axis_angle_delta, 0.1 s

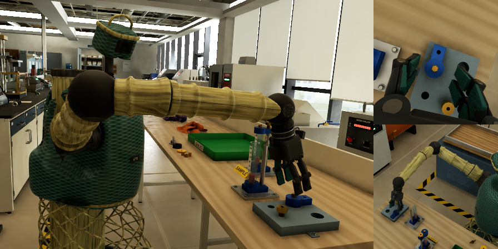R 852 -88 917, 22 26 -94, 74 -67 -1, 68. Base. Camera 980 -999 1216, -47 87 -16, 87 48 5

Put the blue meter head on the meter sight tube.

position: 0.3 0.3 -0.9
base: 0.0 0.0 0.0
